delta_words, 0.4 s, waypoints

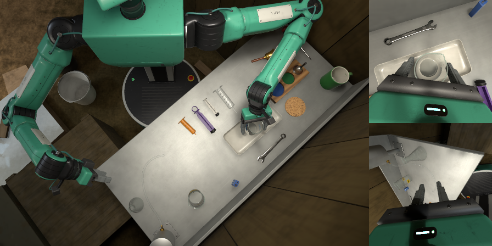R -303 937 -31, 56 80 -20, -68 58 45, 32. L 297 1045 168, 10 85 -52, -98 0 -19, 86. Camera 1091, 0 98 18, 100 0 0

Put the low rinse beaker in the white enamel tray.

R right 0 tipaway 0 L right 1 up 10 near 1 tipaway 0 open 12
